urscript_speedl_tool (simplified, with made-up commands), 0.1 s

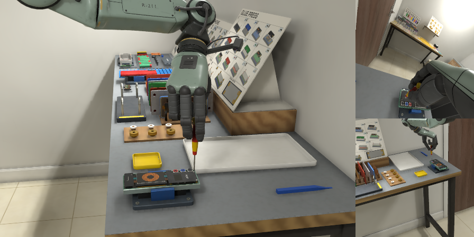R 36 290 702, 0 99 -10, -21 -10 -97, 1, tips 22 45 148, 32 66 150, 8 63 149, -13 50 71. Base. Camera 425, 0 35 94, 100 0 0

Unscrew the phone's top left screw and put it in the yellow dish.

speedl(in_tool([0.000, 0.000, 0.000, 0.00, 0.00, 0.00]), a=5)
rq_move(255)
set_thumb([0.000, 0.000, 0.000])
set_index([0.000, 0.000, 0.000])
set_middle([0.000, 0.000, 0.000])
set_ring([0.000, 0.000, 0.000])
set_base([0.000, 0.000, 0.00])
